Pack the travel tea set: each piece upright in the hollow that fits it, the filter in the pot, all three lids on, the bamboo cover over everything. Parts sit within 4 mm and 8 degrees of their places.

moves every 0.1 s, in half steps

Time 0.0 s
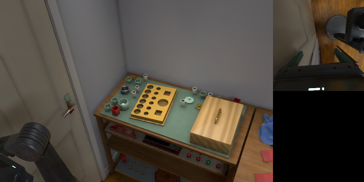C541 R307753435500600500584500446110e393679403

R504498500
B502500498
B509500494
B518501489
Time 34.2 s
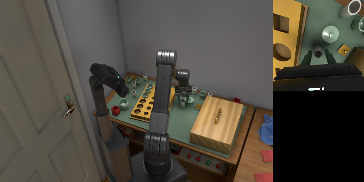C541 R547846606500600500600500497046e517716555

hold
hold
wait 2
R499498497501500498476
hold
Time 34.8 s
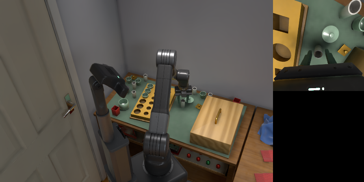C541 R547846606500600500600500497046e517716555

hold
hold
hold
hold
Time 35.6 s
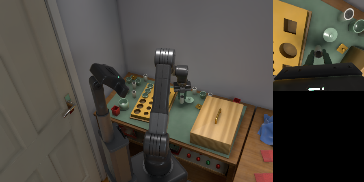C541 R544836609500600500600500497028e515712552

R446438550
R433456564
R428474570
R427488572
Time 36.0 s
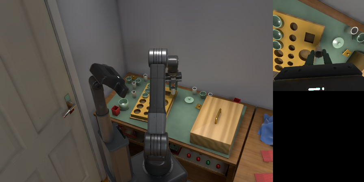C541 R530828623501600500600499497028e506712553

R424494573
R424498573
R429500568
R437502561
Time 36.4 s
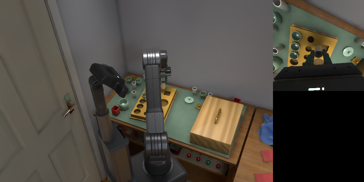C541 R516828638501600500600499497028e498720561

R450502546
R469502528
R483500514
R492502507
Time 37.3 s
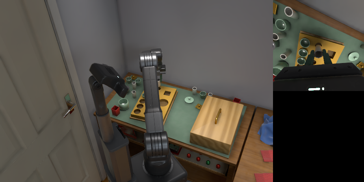C541 R508829646500600500600500497028e494726565

R499508497
R499526497
R499536497
R501530498
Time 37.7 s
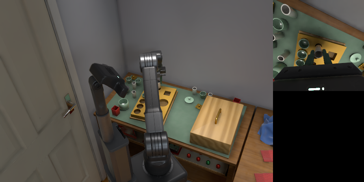C541 R508833646500600500600500497028e494729567

R501524498
R499526497
R499526497
R499518497
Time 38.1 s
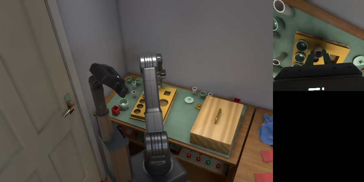C541 R508840646500600500600500497028e494732569

R499508497
R499502497
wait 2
R501498498500500500518
hold
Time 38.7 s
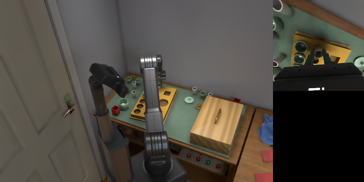C541 R508842646500600500600500497028e494733569

hold
R499498497
hold
hold
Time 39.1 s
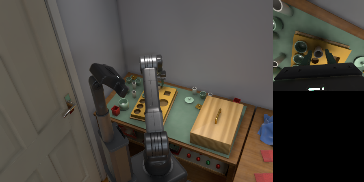C541 R508842646500600500600500497046e494733569

R499494497
R501470498
R509446496502502501500
R533436493504506500500
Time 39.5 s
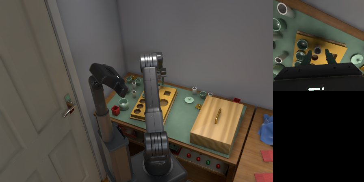C541 R510834646500600501600500496046e494729567

R561442488505512498500
R586462483505516498500
R601482482507518499500
R609494479508520498500
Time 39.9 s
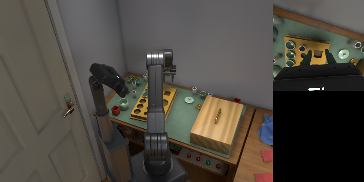C541 R529828642501600506599500484046e503723563

R611496480508522498500
R609498479508520498500
R609500479511520497500
R609502479511520497500
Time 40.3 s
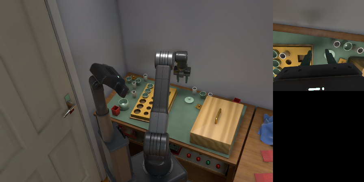C541 R550828639504599511596500471046e515721560

R604508479508520498500
R588524484506518497500
R568538487505514498500
R539538491
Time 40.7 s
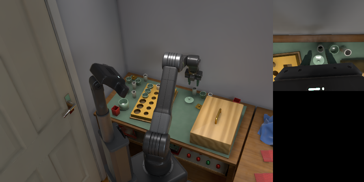C541 R569833635507599516591500458046e525725559

R516528495503502499500
R504516497
R499508497
R499504497
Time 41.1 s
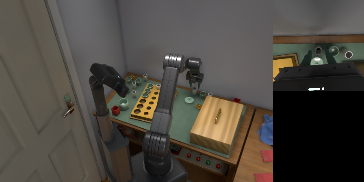C541 R572838635507598517590501457046e527727560

hold
hold
hold
R499516497
R499534497
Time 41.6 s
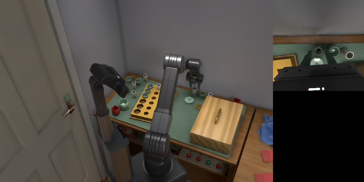C541 R572841635507598516591500457046e527728561

R498536499
R498520499
R497508496
hold
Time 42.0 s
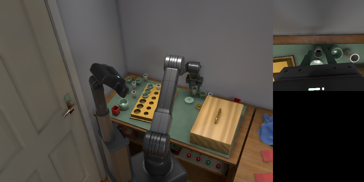C541 R571845635507598516591500457046e527731563

hold
hold
R501498498500502500476
hold
hold
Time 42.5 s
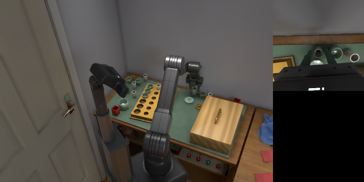C541 R572845635507598516590500457046e528731563

hold
hold
hold
R499482497
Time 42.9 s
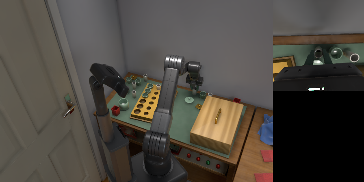C541 R572845635507598516590500457029e528731563

R496452498501500498491
R483426498501498498500
R462414495
R437420495499498502500
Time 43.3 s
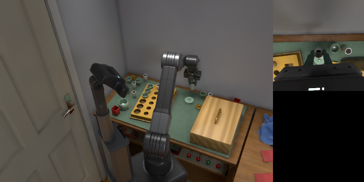C541 R566830635508598517591500458029e524723558

R412440495499496502500
R395464496500494500500
R391480496500494500500
R389492495499496502500
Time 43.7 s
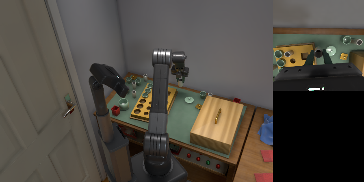C541 R547823635507598517592500461029e512714554

R389496495499496502500
R387498494500494500500
R386498495502494501500
R391500496501496503500
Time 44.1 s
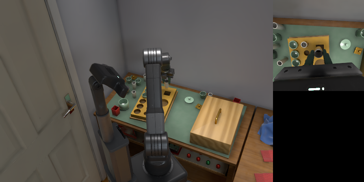C541 R519823634506598517593500464029e499710552

R401500494499496502500
R422502497500496500500
R449502497
R472502496
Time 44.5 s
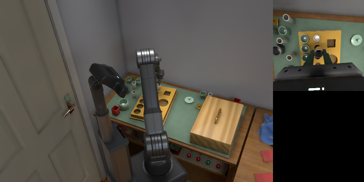C541 R504824634506598517594500466029e491709551

R486502497501498503500
R494502499
R498500499500500500500
hold
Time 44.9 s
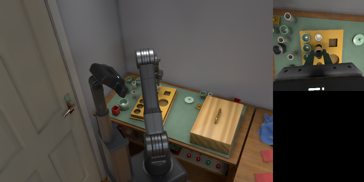C541 R503824634505598517594501467029e490709552

R499498497
hold
R501508498
R501526498498500499500
R501540498
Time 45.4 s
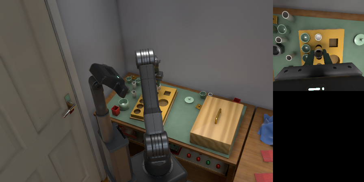C541 R503828634505599516594500467029e490711553

R498544499499500497500
R499538497
R499528497
R501522498500500500500
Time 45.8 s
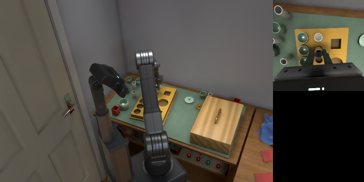C541 R503836634506599516594499467029e489715557

R501526498
R501526498
R501518498
R499506497
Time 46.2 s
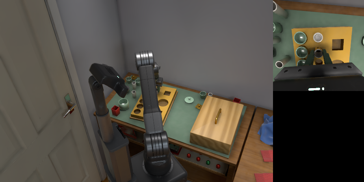C541 R503841634506599516594499467029e489718559

R499502497
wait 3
R501498498500500500517
hold
hold
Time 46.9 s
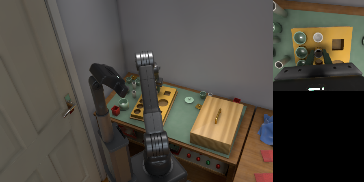C541 R503841634506599516594499467029e489719560

R499498497
hold
hold
R502484496
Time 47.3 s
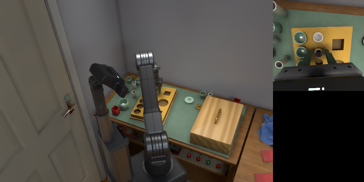C541 R503841634506599516594499467046e489719559

R504460497
R519442494500498500500
R544440490500494500500
R571454486500490500500
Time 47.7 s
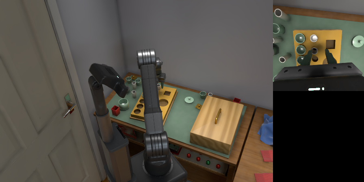C541 R510830633506599516595499470046e492713555

R591474483500488500500
R601488482500488500500
R602496480500488500500
R602498480500486500500
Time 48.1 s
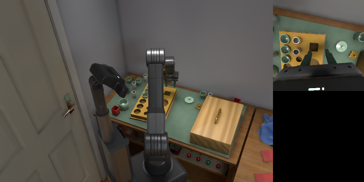C541 R531828629504599516598499479046e503710552

R604498481500486500500
R604498479500488500500
R602498480503488499500
R600498479501486498500
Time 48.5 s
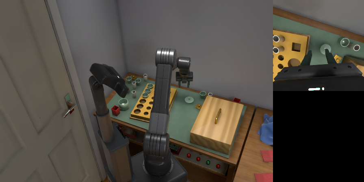C541 R551828625502598517599500488046e516711551

R602498480500486500500
R602498480500488500500
R603498478500488500500
R603502478501486498500
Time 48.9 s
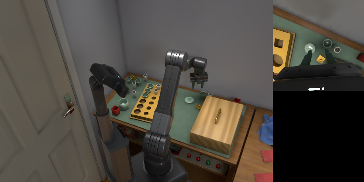C541 R573828621500599517600500498046e529715550

R602506480503486499500
R587520481500488500500
R569534485500492500500
R543540492
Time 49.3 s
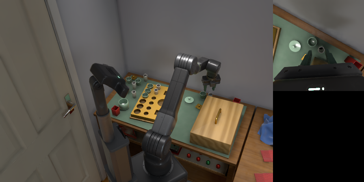C541 R594834617498598518600501507046e541722550

R521530495501498498500
R506518497
R500510496
R499506497
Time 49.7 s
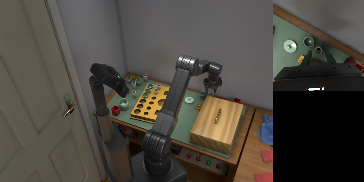C541 R595838617499598518600500508046e543726552

hold
hold
hold
R499518497
R499536497
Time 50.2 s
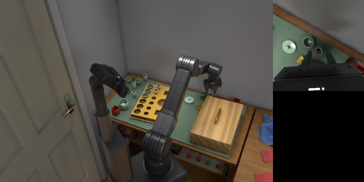C541 R595841617499598518600500508046e544727552

R499536497
R499520497
R499508497
hold
